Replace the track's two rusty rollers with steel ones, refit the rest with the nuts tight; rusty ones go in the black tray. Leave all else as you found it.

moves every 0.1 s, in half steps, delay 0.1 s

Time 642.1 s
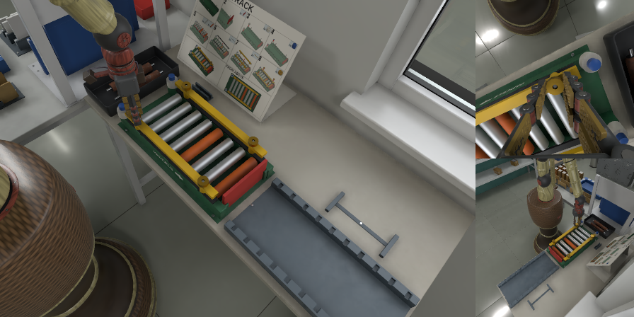C557 R437694413500600500486500599027e400537371

R500496498498622500500
R500496498500624500500
R500496498500624498500
R500496498498622498500
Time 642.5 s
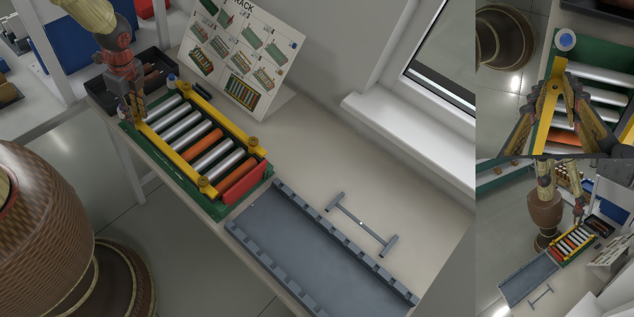C557 R437694413500600500559500581027e400537371

R500496498498622500500
R502496498500622500500
R502496496500622500500
R502496496500614500500
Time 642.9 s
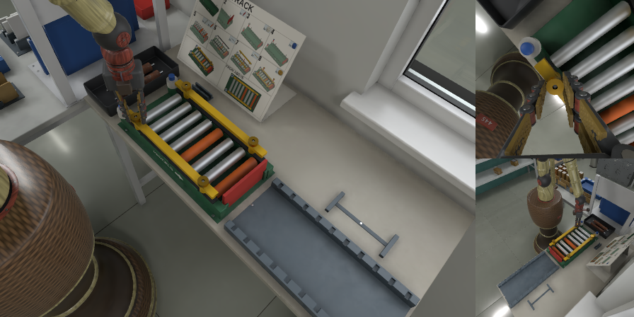C557 R436694413500600500600500496027e400537371

R501496496500574498500
R501496496500530500500
hold
hold
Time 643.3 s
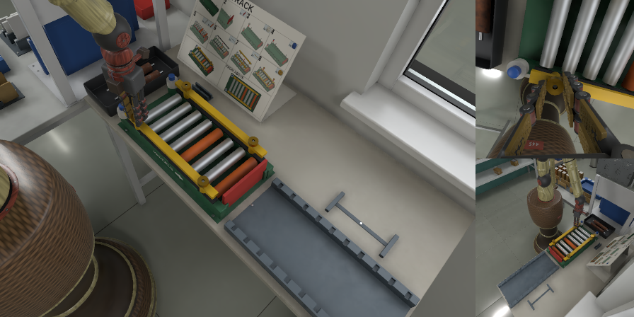C557 R436695413500600500589500454027e400537371

R501496496500498500510
R501496496500496500500
R501496496500486500500
R501496496500472500500
R500498498500436500500
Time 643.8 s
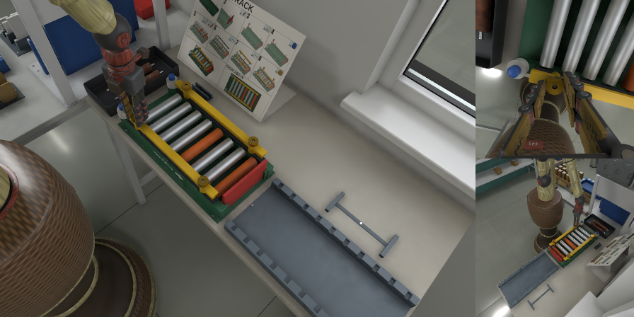C557 R437694413500600500590500457033e400537371

R500498498500402500500
R500498498500384500500
R500498498500380500500
R500498498502380500500
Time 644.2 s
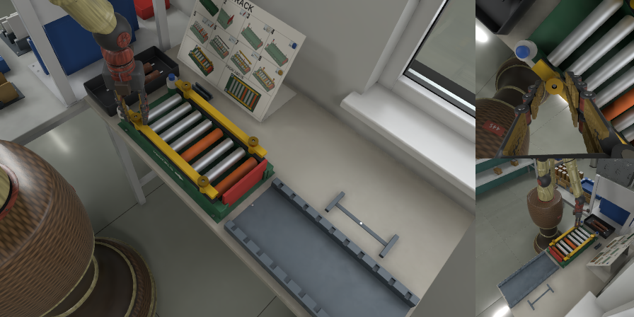C557 R437694413500600500596500527037e400537371

R498496498502380502500
R498496498500380502500
R500496498500380500500
R500498498502380500500
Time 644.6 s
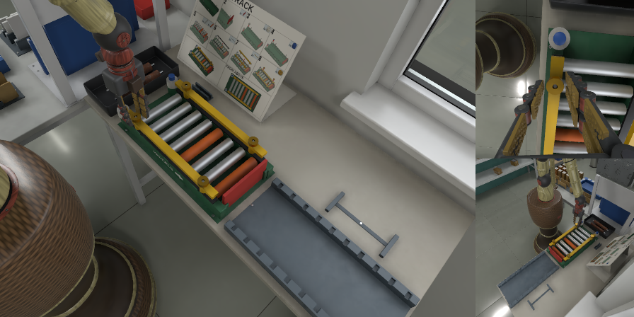C557 R437694413500600500542500591037e400537371

R500498498502380500500
R500498498500380500500
R500496498500380500500
R500496498500380502500
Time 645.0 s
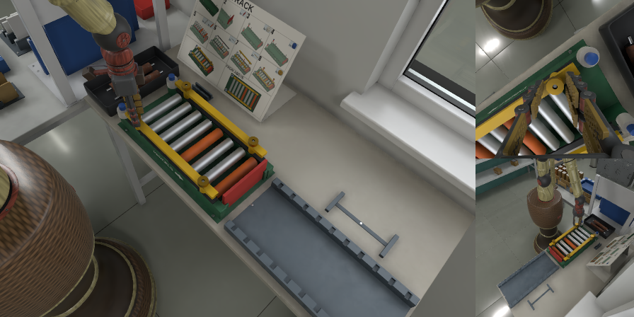C557 R437695413500600500469500595037e400537371

R500496498500380502500
R500498498502380500500
R498498498502380500500
R499498496500380500500
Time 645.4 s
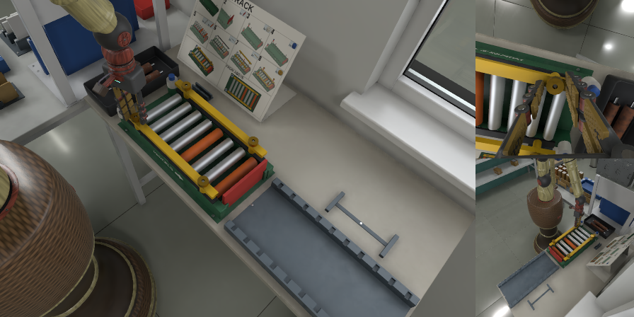C557 R437694413500600500408500538037e400537371

R500496498500380500500
R500496498502380500500
R500498498502380500500
R500498498500380500500
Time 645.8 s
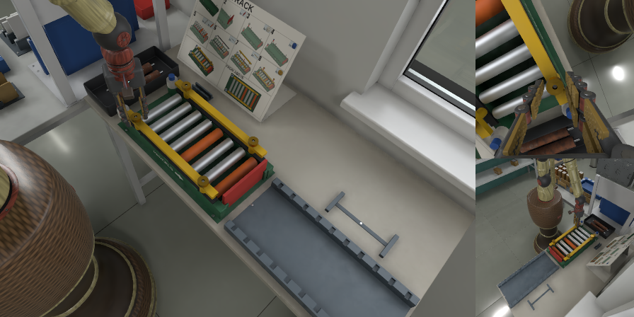C557 R437694413500600500416500445037e400537371

R500498498500380500500
R500496498500380500500
R498496498500386502500
R498496498500426500500
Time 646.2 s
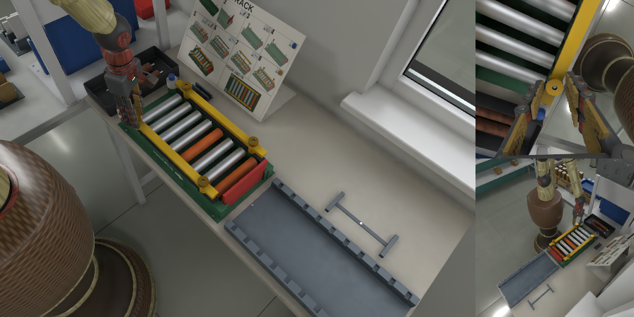C557 R437695413500600500476500403037e400537371

R500498498502472500500
hold
hold
R500496498500502500473
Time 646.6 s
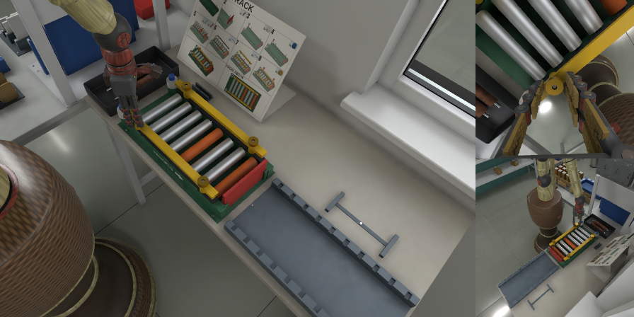C557 R437694413500600500509500400037e400537371

R498496498500504500500
R498498498500512500500
R500498498500526500500
R500498498500560500500
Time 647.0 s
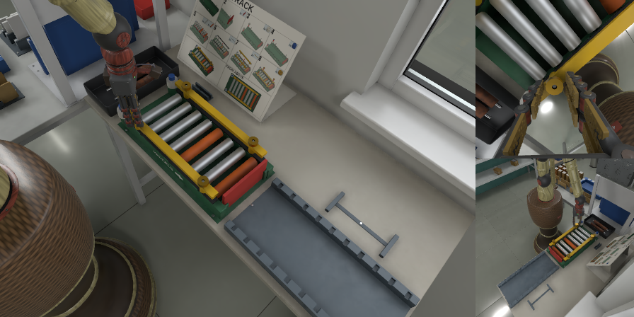C557 R437694413500600500505500400037e400537371

R500496498500592500500
R498498498500608500500
R501498496498612500500e502506500
R501498496498612500500
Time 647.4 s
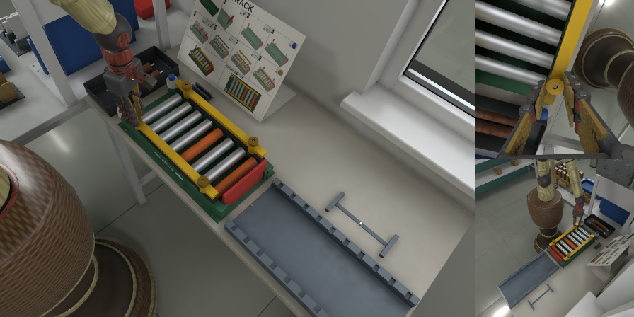C557 R437695413500600501442500419028e400537371

R501496496498612500500
R501496496500612500500
R499496496500612500500
R499496496498612500500
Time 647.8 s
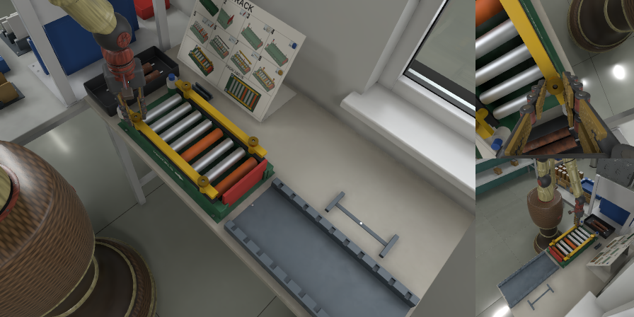C557 R437695413500600500403500476027e400537370

R499496496498612500500
R499496496498614500500
R499496496500614500500
R498496498498612500500
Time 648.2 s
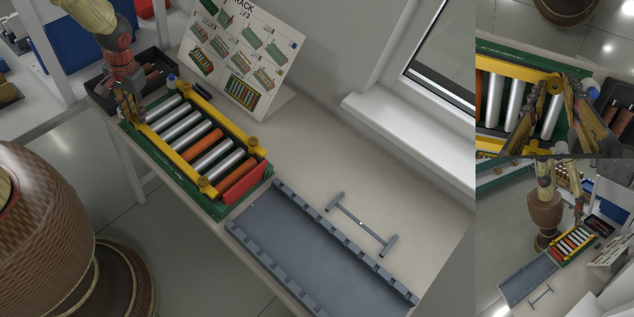C557 R437695413500600500415500553027e400537370

R498496498498604500500
R498498498500568500500
R500498498500530500500
hold
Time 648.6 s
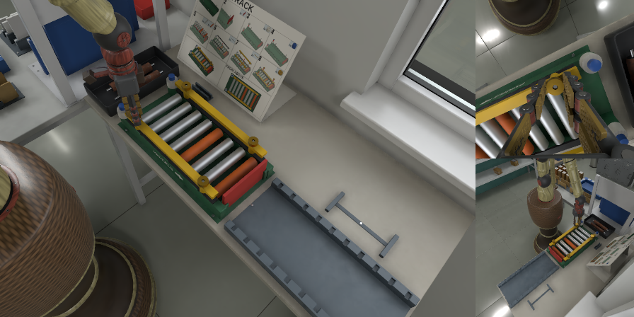C557 R436695413500600500468500595027e400537370

hold
R502498498500546498500
R502498498500582498500
R502496498500568498500
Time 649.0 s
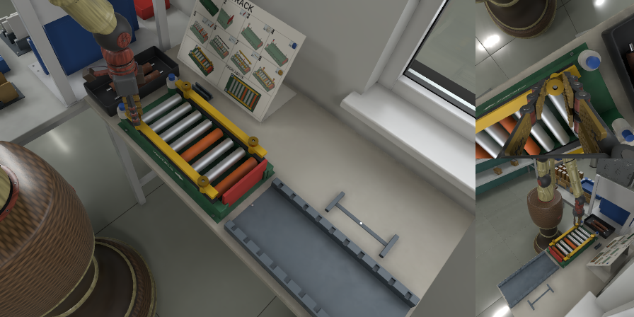C557 R436695413499600500480500598027e400537371

hold
hold
hold
R504496497500534498500
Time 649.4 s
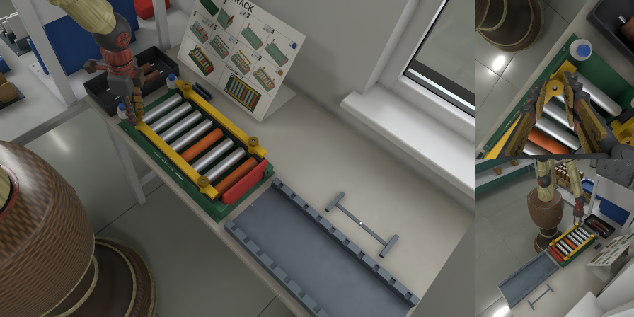C557 R436695413500600500507500600027e400537371

R504496497500564498500
R504496497500580498500
R504496497500582500500
R502496496500580500500
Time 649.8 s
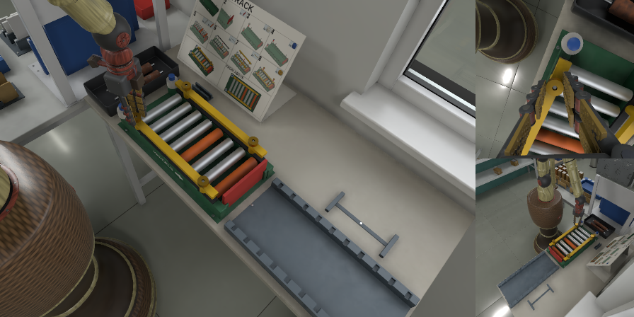C557 R436695413500600500546500589028e400538370

R500496498498574498500
R502494498498548498500
R502494496
R502494496500506500500
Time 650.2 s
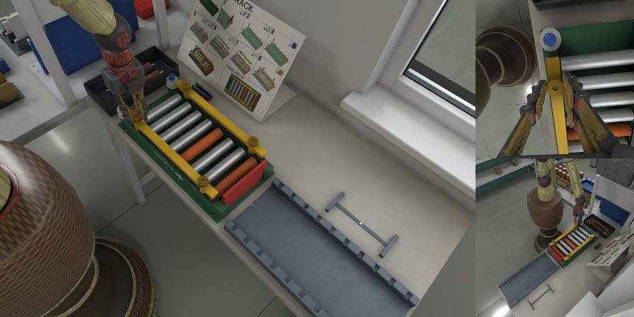C557 R436695413500600500577500563026e400538371

hold
hold
R503494494500502500520
hold
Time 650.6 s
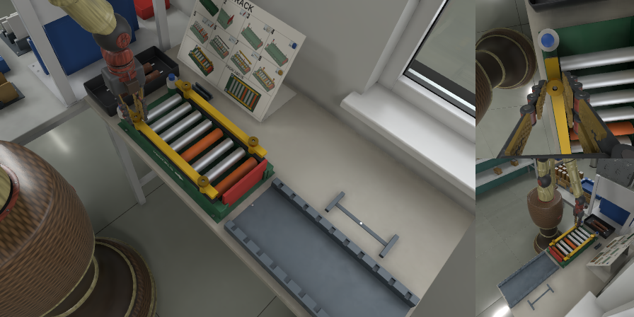C557 R436695413500600500578500563026e400538371

hold
hold
hold
hold
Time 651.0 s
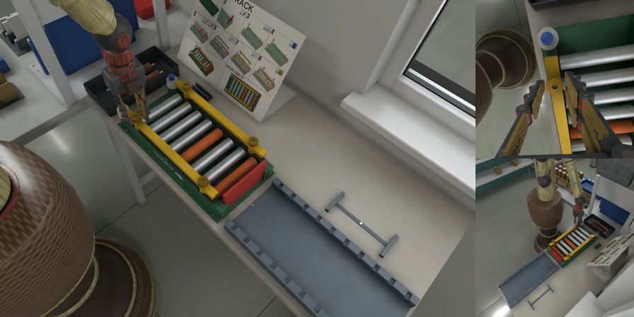C557 R437695413500600500579500562039e400537370

hold
hold
R500492498
R500474498
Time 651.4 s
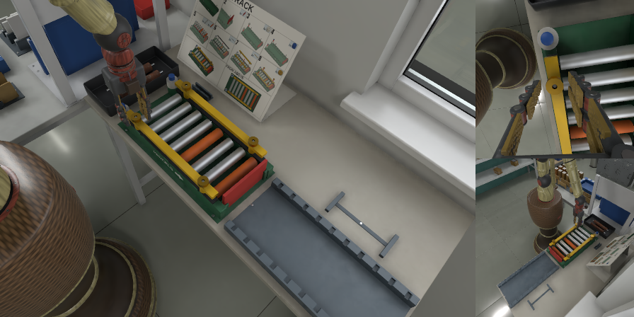C557 R437695413500600500579500562046e400537370

R500450498
R504422502
R509404509
R518396516
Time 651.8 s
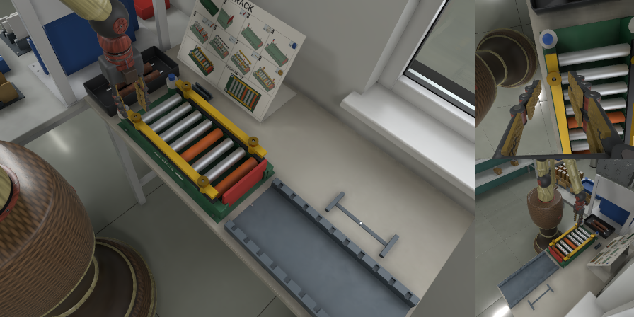C557 R437683414500600500579500562046e396533365

R523402521
R522418519
R516438514
R509466507
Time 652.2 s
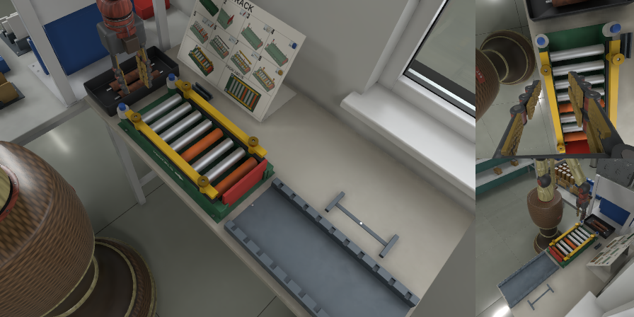C557 R441663418500600500579500562046e389526358

R504486502
hold
hold
hold
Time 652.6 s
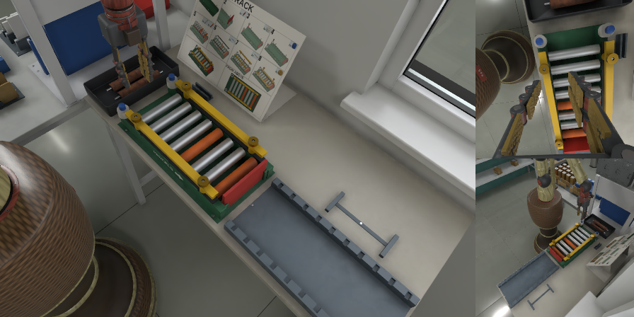C557 R442662418500600500579500562046e389526358

hold
hold
hold
hold
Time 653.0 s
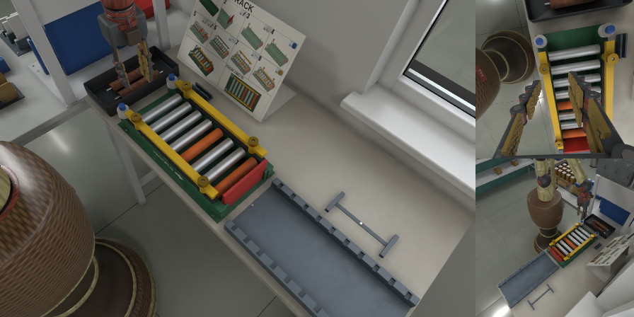C557 R442662418500600500579500562046e389526358

hold
hold
hold
hold
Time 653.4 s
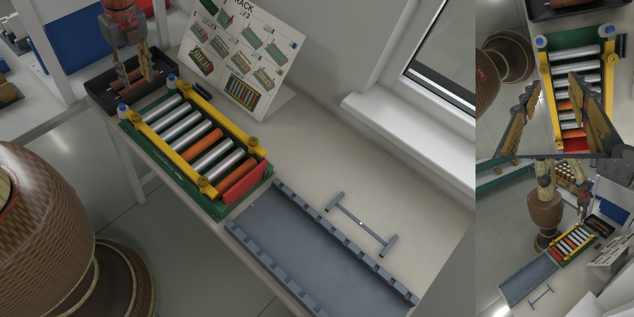C557 R442662418500600500579500562046e389526358

done
